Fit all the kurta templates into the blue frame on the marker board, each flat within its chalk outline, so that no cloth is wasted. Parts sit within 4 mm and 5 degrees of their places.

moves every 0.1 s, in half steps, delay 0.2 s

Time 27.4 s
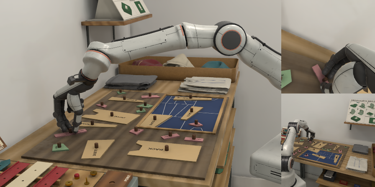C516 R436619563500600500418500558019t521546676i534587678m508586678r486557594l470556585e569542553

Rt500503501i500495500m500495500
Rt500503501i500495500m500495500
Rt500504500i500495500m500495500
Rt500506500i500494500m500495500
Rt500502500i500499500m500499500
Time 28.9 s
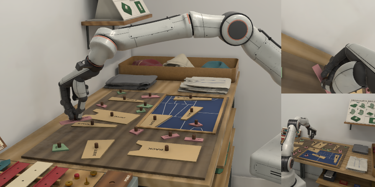C516 R442609570500600501415500553002t521554677i533577678m509577678r486557590l470557581e575535555

R582498586499480498500
R583498588499480498500r500501499
R583498590500478500500
R585498589500478500500
R582498586499480498500
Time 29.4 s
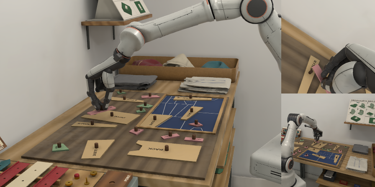C516 R464608593500600500406500535002t521554677i533577678m509577678r486558589l470557581e594520565

R580498586499480498500
R583498588499480498500
R583498588499480498500
R582498586499478498500
R582498586499478498500
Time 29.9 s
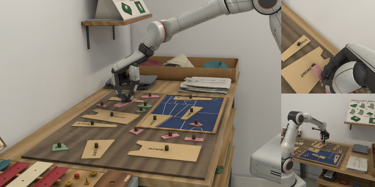C516 R485608617499600500401499516002t521554677i533577678m509577678r486558589l470557580e607514572

R580498586499480498500
R580498586499480498500
R582502586499478498500
R583506588501478498500
R580510585501480498500
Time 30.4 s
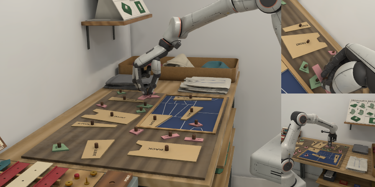C516 R507608641499600500400499497002t521554677i533577678m509577678r486558589l470557580e614513580

R577512581499480498500
R562514564499484498500
R540512541499490498500
R517506518
R505502505501498496500
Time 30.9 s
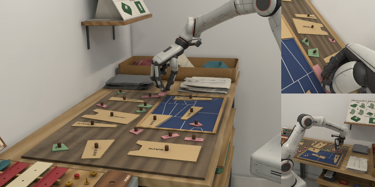C516 R525611661498600500402498480002t521554677i533577678m509577678r486558589l470557580e616517591

R502500499
R501498498
hold
hold
R501498498
hold
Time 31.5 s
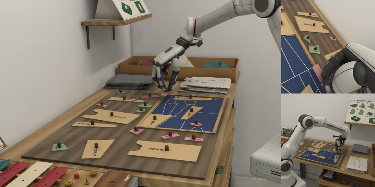C516 R527611663500600500402500479002t521554677i533577678m509577678r486558589l470557580e615518594

R501498498
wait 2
R501508498498500501500
R501518496498500499500
R503524495
R501520496
R501516498
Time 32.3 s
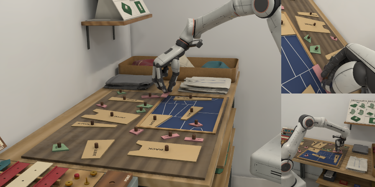C516 R527614662501600499402501479002t521554677i533577678m509577678r486558589l470557580e615518594

R502512499
R502508499
R500506500
R501504502
R501502504
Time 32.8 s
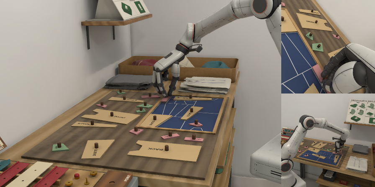C516 R527618661501600499402501479002t521554677i533577678m509577678r486558589l470557580e614519595

R501502502
R500502500
hold
hold
Rt500501500i500499500
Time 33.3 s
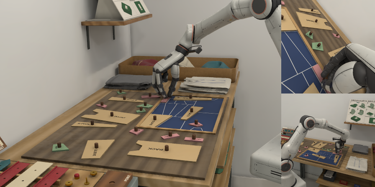C516 R526619662501600499402501479003t521553677i533578678m509576678r486558589l470557580e614520596

Rt500501500i500501500m500500501
Rt500499500m500501500
Rt500498500i500502500m500502500
Rt500497500i500503500m500503500
Rt500497500i500503500m500504500
Rt500494500i500510500m500510501r500499502l500499502
Ri500510500m500511501r500500503
Ri500509500m500511501r500500503l500500503
Ri500503501m501508501r500500503l500500502
hold
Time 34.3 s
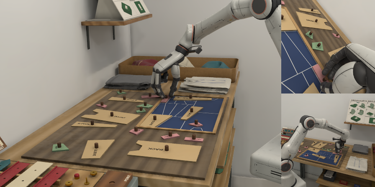C516 R526619662501600499402501479019t521546677i533586677m508586677r486558591l470556582e614520596

R502496499l501499501
R502492499i501500500m500498500
R502486499m500496500
R501476498i500499500m500495500
R501468498i500499500
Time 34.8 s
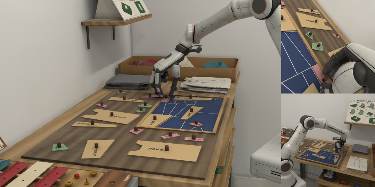C516 R526618662501600499402501479023t521545677i534588678m509591678r486557594l470555584e614520595

R508462498500504500500
R520462497500510500500
R546470492500524500500
R574486489501540502500
R589500485502548501500
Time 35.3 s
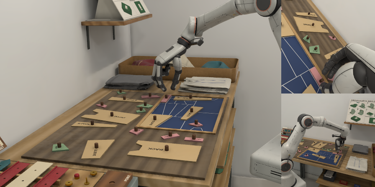C516 R529610662501600499401501484021t521545677i534588678m509587678r486557594l470555584e616517592

R595512483502550499500
R581516485500542500500
R556516492500530500500
R530510496501516498500
hold
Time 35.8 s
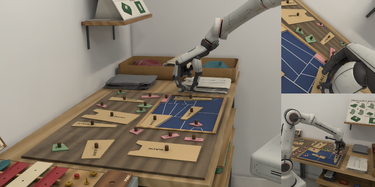C516 R551612658499600499403499525021t521545677i534587678m509587678r486557594l470555584e631507574

hold
hold
hold
R501506498
R501514498
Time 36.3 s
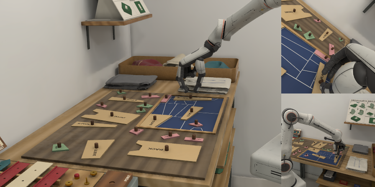C516 R553613658500600500404500529021t521545677i534587678m509587678r486557594l470555584e633507571

R501522498
R502524499
R502520499
R502512499
hold
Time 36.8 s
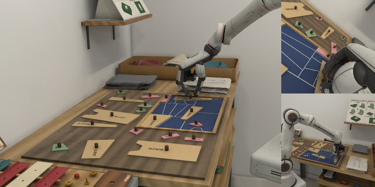C516 R553618658500600500404500529021t521545677i534587678m509587678r486557594l470555584e632507572

hold
R500500500
hold
Rt500504500i500496500m500497500
Rt500506500i500494500m500494500
Rt500506500i500494500
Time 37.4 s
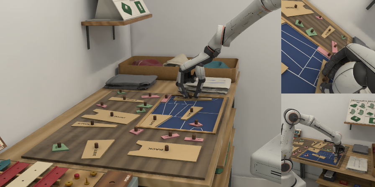C516 R553619658500600500404500529021t521545677i534587678m509587678r486557594l470555584e632507573

Rt500506500i500494500m500494500
Rt500505500i500494500m500494500
Rt500506500i500494500m500494500
R501494498t500501499m500497499
R501480498t500504499i499498499r500500498l500501499
